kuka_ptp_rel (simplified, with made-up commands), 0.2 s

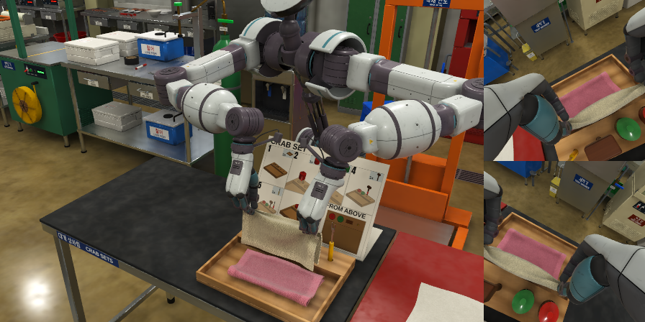R joints 104 -5 -89 87 -112 82 -104, 565 357 999, -36 -2 -93, 88 31 -35, 0, tips 22 47 152, 25 68 154, 9 55 78. L joints 115 98 -101 119 78 -68 46, 499 535 999, -28 -22 -94, -88 -32 34, 0, tips 22 -47 152, 25 -69 153, 9 -56 78. Torso joints 492. Base. Camera 1249 1217 1695, -54 -71 -45, -80 61 -1

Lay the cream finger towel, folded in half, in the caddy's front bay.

R: PTP_REL {A1 -2.34, A2 -0.16, A3 -0.56, A4 -1.19, A5 -2.14, A6 -0.87, A7 -0.79}
L: PTP_REL {A1 -1.70, A2 -0.93, A3 -1.85, A4 -1.11, A5 -1.50, A6 3.24, A7 0.55}
